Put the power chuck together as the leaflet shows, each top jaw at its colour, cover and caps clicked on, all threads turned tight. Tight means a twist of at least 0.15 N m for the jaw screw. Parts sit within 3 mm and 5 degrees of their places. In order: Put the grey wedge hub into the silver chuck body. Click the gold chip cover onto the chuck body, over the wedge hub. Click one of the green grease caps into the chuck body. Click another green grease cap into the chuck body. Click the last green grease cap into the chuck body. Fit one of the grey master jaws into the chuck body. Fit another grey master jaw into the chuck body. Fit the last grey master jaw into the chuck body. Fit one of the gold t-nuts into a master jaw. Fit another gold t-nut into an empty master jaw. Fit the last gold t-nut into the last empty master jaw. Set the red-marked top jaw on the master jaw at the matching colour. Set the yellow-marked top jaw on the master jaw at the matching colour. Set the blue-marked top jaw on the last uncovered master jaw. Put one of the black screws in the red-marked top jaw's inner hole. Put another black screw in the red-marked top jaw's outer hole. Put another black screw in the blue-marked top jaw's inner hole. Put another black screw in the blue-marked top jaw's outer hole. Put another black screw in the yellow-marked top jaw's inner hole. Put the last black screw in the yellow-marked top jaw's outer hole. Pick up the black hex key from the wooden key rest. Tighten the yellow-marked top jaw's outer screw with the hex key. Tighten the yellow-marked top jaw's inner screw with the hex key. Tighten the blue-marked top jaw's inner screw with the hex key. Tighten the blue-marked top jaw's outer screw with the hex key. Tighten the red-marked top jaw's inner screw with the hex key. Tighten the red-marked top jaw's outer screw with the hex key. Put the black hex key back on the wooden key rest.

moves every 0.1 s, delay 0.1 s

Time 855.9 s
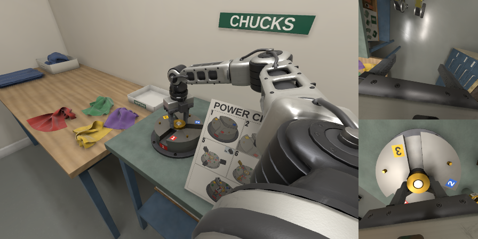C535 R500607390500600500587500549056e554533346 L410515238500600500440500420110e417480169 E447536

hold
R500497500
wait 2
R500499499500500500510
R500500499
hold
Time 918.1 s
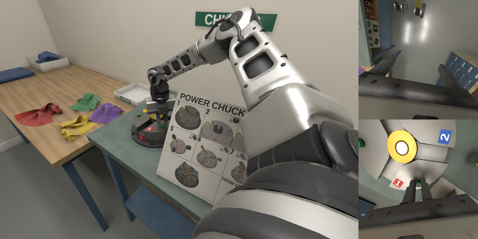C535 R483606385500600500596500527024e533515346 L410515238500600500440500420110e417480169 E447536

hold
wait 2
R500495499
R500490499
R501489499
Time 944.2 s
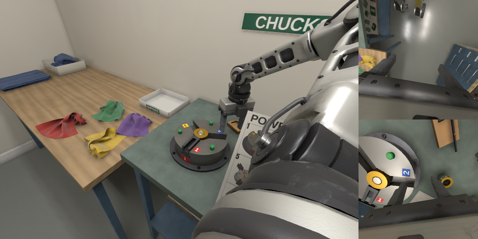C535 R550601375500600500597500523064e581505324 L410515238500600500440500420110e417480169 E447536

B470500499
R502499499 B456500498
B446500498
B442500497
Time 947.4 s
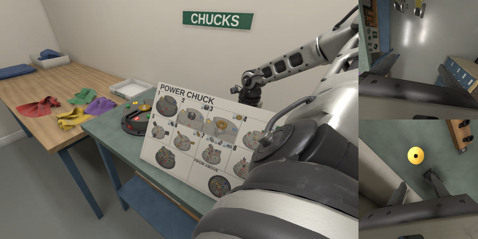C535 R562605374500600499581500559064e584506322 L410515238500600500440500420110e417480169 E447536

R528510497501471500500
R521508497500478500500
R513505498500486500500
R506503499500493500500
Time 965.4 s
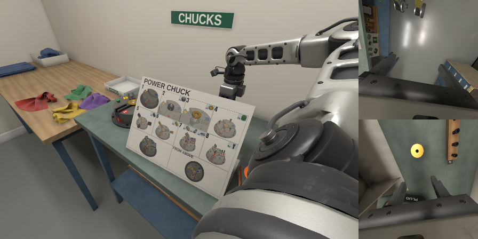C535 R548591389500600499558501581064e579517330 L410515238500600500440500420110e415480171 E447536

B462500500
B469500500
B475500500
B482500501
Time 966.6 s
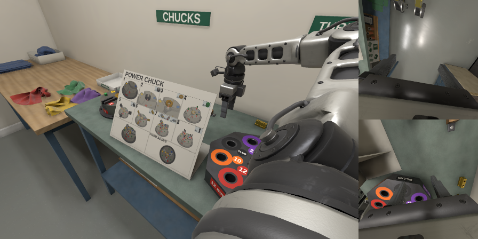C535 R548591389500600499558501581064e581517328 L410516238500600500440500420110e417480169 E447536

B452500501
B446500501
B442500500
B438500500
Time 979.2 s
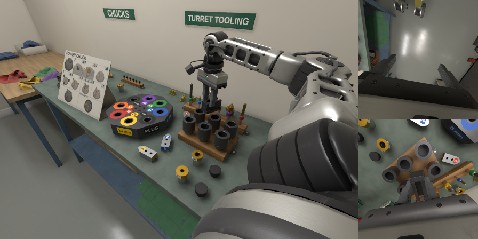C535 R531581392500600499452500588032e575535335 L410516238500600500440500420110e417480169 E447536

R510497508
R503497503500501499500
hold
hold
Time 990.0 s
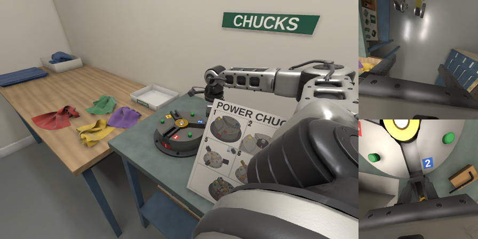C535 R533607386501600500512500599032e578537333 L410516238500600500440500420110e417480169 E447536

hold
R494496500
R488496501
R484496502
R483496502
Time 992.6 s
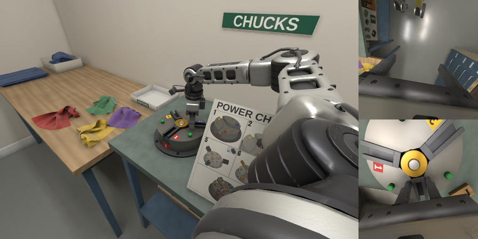C535 R514606389501600500512500599039e565532342 L410516238500600500440500420110e417480169 E447536

hold
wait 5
R500501501
hold
R500500500
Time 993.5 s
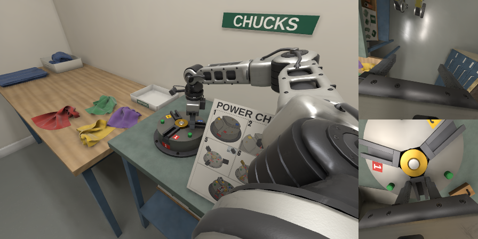C535 R514607389501600499512500599039e565532342 L410516238500600500440500420110e417480169 E447536

hold
R500498500
R500491500
R501483501500501500500
R505480507500508500500
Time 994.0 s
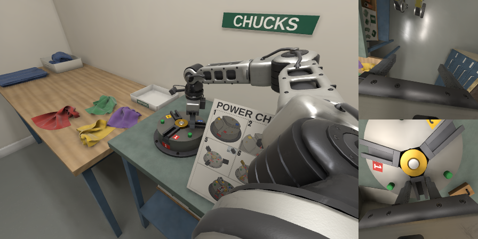C535 R515604389501600499513500599039e566532341 L410516238500600500440500420110e418480169 E447536

R511483515500516500503
R518492524500525500500
R522499531501531500500
R525503533501534499500
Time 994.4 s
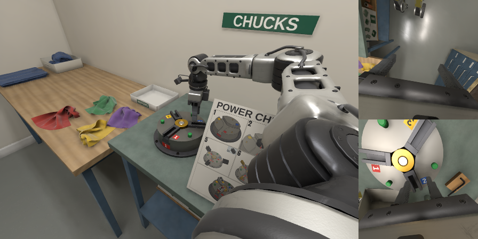C535 R519599395501600499534500594042e565532342 L410516238500600500440500420110e417480169 E447536

R525504532500535499500
R524503530500532500500
R521503527501528500503
R516502520501521500500
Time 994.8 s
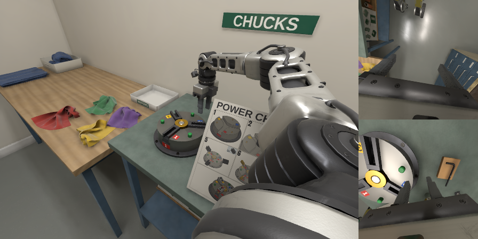C535 R529600409501600499575500566042e558531345 L410516238500600500440500420110e418480169 E447536

R510501512501513500500
R505500506501506499500
hold
R501500500500500500500
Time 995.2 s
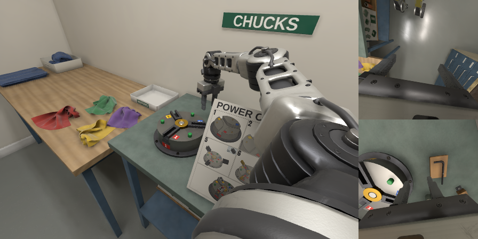C535 R534600415501600500588499548045e552533346 L410516238500600500440500420110e417480169 E447536

hold
hold
hold
B499500500
B491500501
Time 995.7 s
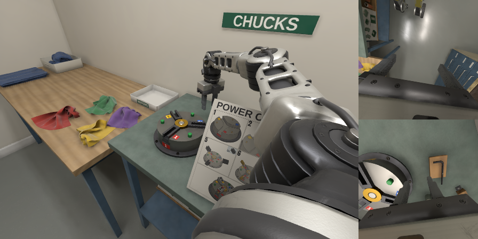C535 R534601415501600500588499548045e552533346 L410516238500600500440500420110e418480169 E447536

R500500500 B476500502
B460500503
B450500503
B447500504
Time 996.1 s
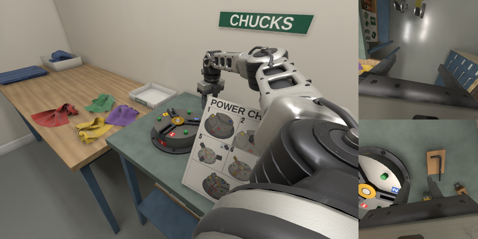C535 R535601414501600500588499548045e553533346 L410516238500600500440500420110e418480169 E447536

B450500504
B460500503
B475500502
B489500500
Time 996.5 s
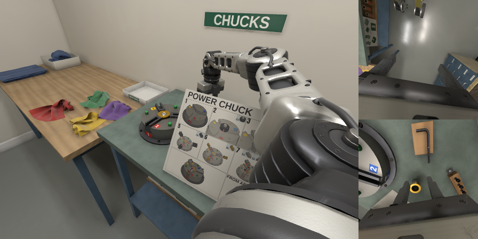C535 R534600415501600500588499548045e552533347 L410515238500600500440500420110e417480170 E447536

B489500498
B475500496
B459500494
B448500493
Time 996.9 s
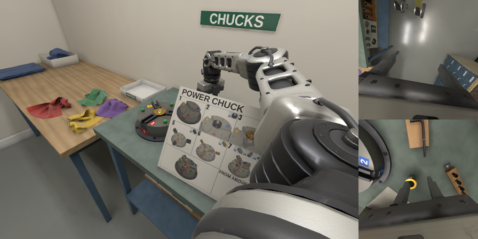C536 R535601414501600499588499548045e553532345 L410516238501600500440500420110e419480168 E447536

B446500493
B452500493
B465500495
B482500497
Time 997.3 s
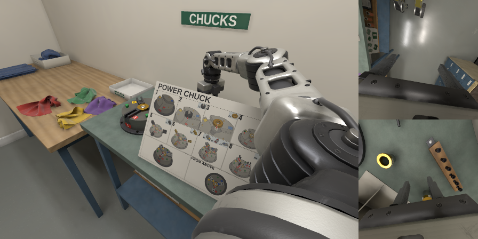C535 R534600415501600500588499548045e552533347 L410515238500600500440500420110e417480169 E447536

hold
hold
hold
hold
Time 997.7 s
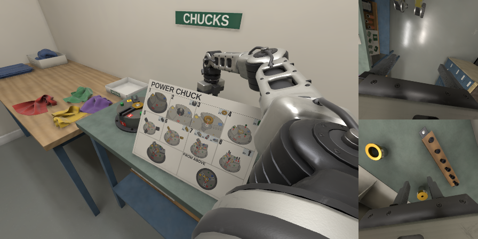C535 R534601415501600500588499548045e552533346 L410516238500600500440500420110e418480169 E447536

hold
hold
R501500500500501500500
R508501498500507500500
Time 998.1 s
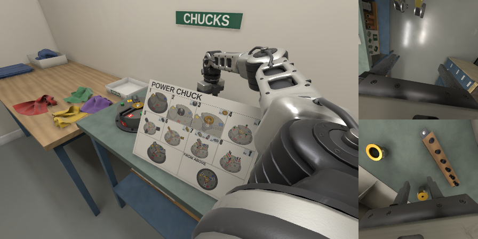C535 R534601415501600500588499548045e552533346 L410516238500600500440500420110e418480169 E447536

R518502496501514499500
R530504494502524499500
R540505492503533499500
R546506491503538499500
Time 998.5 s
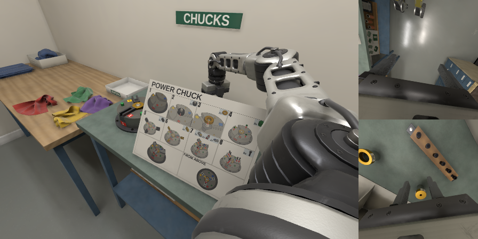C535 R542601413502600501596498529045e559533344 L410516238500600500440500420110e418480169 E447536

R547505490503539499500
R548506489503540500500
R548506489504540500500
R548506488504540500500
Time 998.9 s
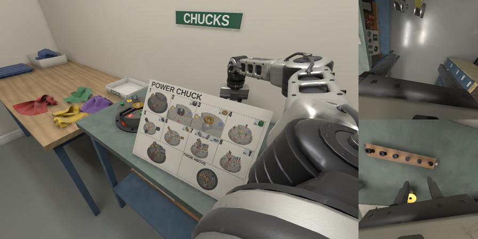C535 R562604409504600504596497472045e572535338 L410516238500600500440500420110e418480169 E447536

R548506487504540500500
R548506487505540500500e522507480
R547506487505540501500e520509480
R547507486505540502500e517508482
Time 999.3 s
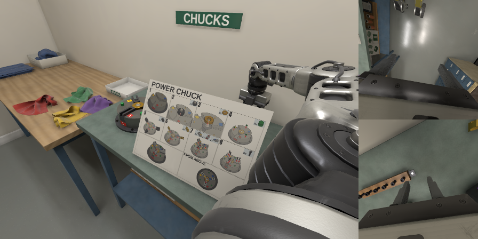C535 R582606404507599507564501423045e583537330 L410516238500600500440500420110e418480169 E447536

R547506486505540501500e514506484
R547506485506539501500
R546506484506539502500
R546506484506540502500
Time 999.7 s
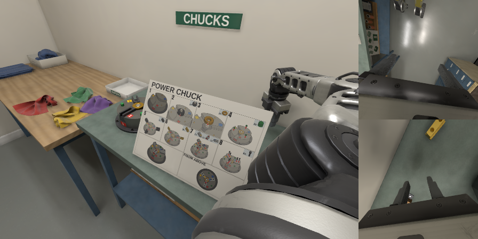C535 R605610397510599510503510401045e591541321 L410516238500600500440500420110e417480169 E447536

R545506484506539503500
R543506484507537503500e508507491
R539505485506534502500e505508492
R529503490505526502500
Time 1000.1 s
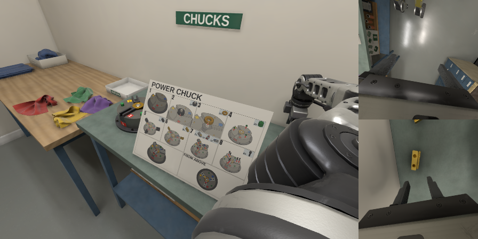C535 R622612391512598513454517413045e593542317 L410516238500600500440500420110e417480169 E447536

R519502493503517501500
R509501497501508500500
R503501499
hold
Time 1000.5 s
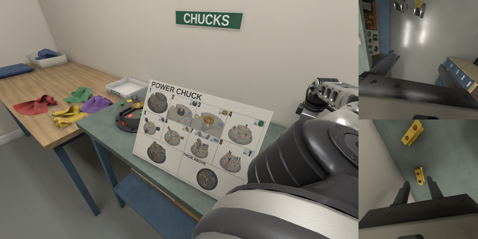C535 R631613388514598514431520430045e594544316 L410516238500600500440500420110e417480169 E447536

hold
hold
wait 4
R499500501
hold
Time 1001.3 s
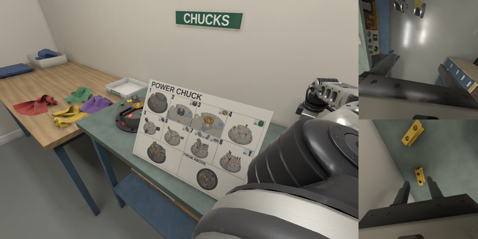C535 R631613388514598514431520430045e594544316 L410516238500600500440500420110e418480169 E447536

hold
hold
R501506500501500500487
R502512500
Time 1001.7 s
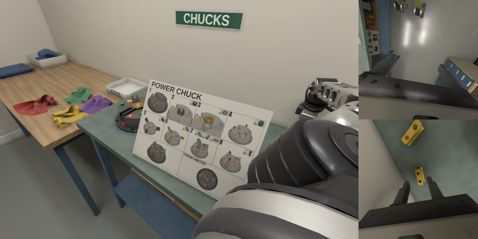C535 R631613388514598514431520430042e594544316 L410516238500600500440500420110e418480169 E447536

R502514500
R500512500
R500507500
hold
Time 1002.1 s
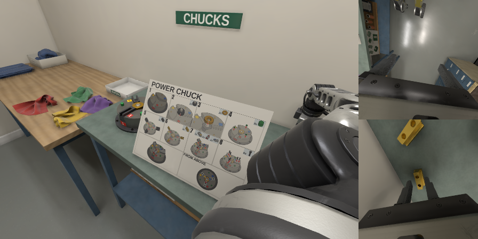C535 R631619388514598514431520430032e592546317 L410516238500600500440500420110e418480169 E447536

R500500500
R500500500500500500468
hold
hold
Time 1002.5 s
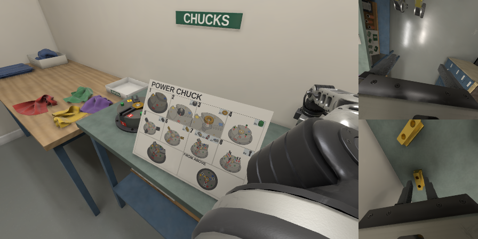C535 R632619388514598514431520430016e592547318 L410516238500600500440500420110e418480169 E447536

hold
hold
hold
R499491500499499500500
R495482501499497500500
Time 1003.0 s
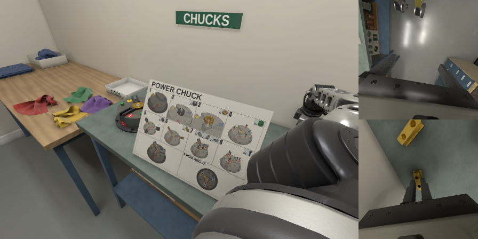C535 R632618388514598514432520430014e592547318 L410516238500600500440500420110e418480169 E447536

R480479504498487499500
R464482506496476498500
R451488509494469498500e503492497
R446492510493465498500e499496501
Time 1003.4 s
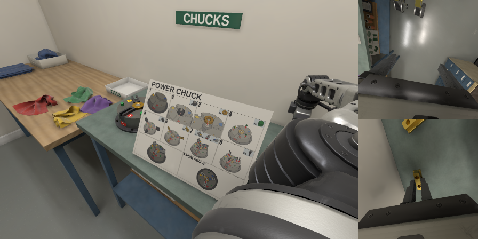C535 R621610390513598513451518414014e595541315 L410516238500600500440500420110e417480169 E447536

R444492510494464498500
R445490508494464498500
R445489507494463498500
R446489507495464499500
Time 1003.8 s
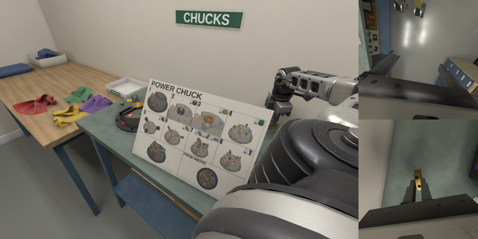C535 R594606394510599509510508401014e593538318 L410515238500600500440500420110e418480169 E447536

R448490506496466499500
R454491505496470499500e490499512
R466493503497478499500e492501509
R478495503498486500500e494500507
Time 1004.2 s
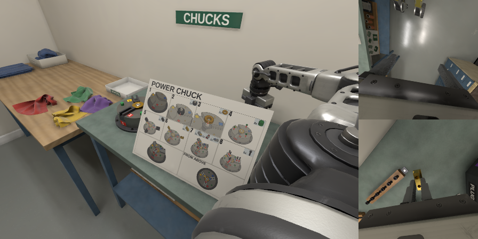C535 R576603396508599508549503413014e590537322 L410515238500600500440500420110e418480169 E447536

R490498501499493500500
hold
hold
hold
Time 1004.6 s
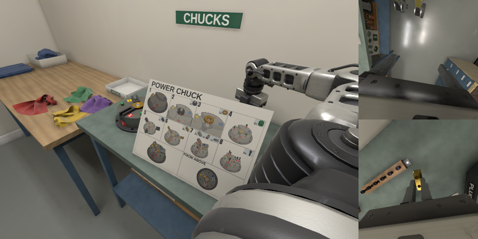C535 R572602396507599507557502418014e589537324 L410515238500600500440500420110e418480169 E447536

B501500500
B508500500
B521500501
B536500502
B549500502
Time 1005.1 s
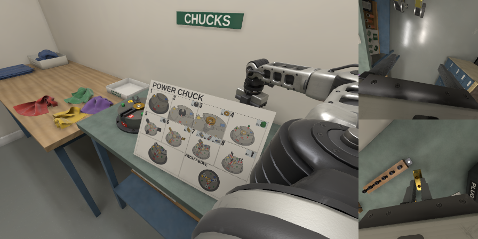C535 R572602396507599508556502417014e588537324 L410515238500600500440500420110e417480170 E447536

B557500502
B560500502
B559500502
B554500502
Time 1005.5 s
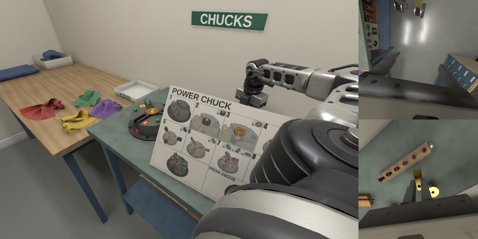C535 R572602396507599507556502417014e589537324 L410515238500600500440500420110e418480169 E447536

B545500502
B532500501
B517500501
R502499498500500501500 B507500500
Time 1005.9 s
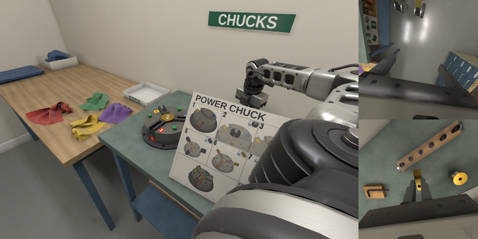C535 R573602396508599507556501417014e589537323 L410516238500600500440500420110e418480169 E447536

B512500500
B526500499
B542500499
B553500498
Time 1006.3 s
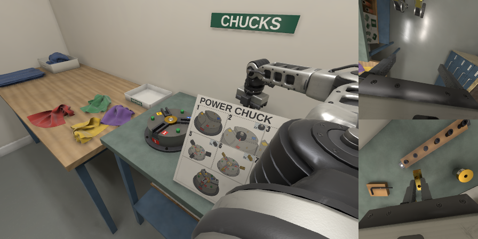C535 R572602396506600507556503417014e588537324 L410515238499600500440500420110e417480170 E447536

B559500498
R500499500 B561500498
B558500498
B552500498
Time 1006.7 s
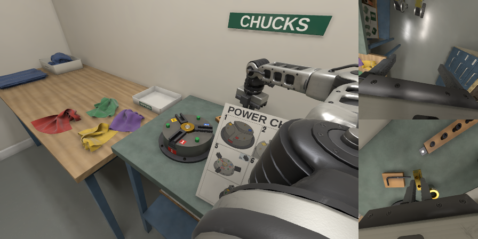C535 R572602396507600507556502417014e586537325 L410515238500600500440500420110e415480171 E447536

B541500499
B528500499
B514500500
hold
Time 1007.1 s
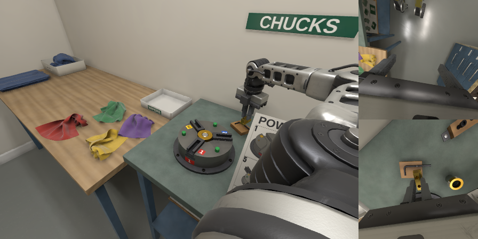C535 R573602396507600507556502417014e589537324 L410515238500600500440500420110e418480169 E447536

hold
hold
hold
hold
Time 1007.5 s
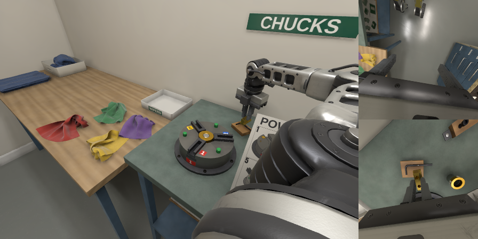C535 R572602396507600507556502417014e588537324 L410515238500600500440500420110e417480169 E447536

hold
hold
R492498501499494500500
R481495503499488500500
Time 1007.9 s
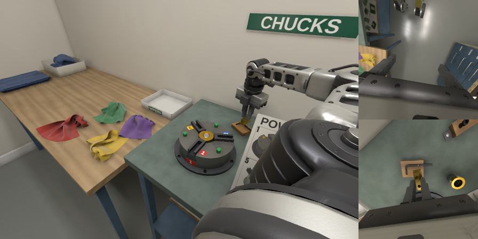C535 R572602396507600507557502418014e589537324 L410515238500600500440500420110e418480169 E447536

R468492506498480500500
R458491508497473499500
R452490509496468499500
R448489509497465500500
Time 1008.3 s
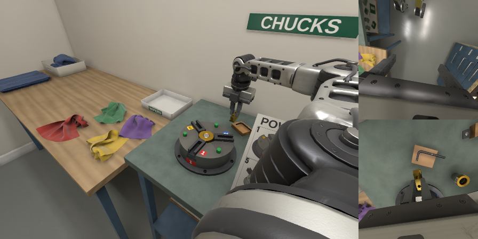C535 R557599399506600505581499441014e584536329 L410515238500600500440500420110e418480169 E447536

R446489508497464501500
R445490507497465501500
R445491507497465501500
R446494506498465501500
